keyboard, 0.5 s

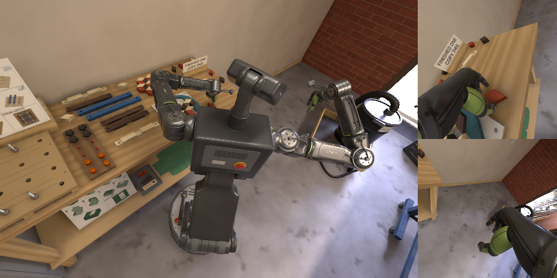R 613 610 739, -1 100 0, 33 0 94, 29, tips 15 16 124, 15 77 126, 7 43 74, -10 40 66, -22 39 59. L 142 837 960, 0 100 0, -5 0 -100, 29, tips 15 -17 124, 16 -77 125, 6 -44 74, -10 -40 66, -21 -39 59. Base. Camera 889, 11 79 61, 99 -14 0

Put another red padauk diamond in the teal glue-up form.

R> x1 L> f19 q1 x7 thumb 1 -5 0 index 0 5 0
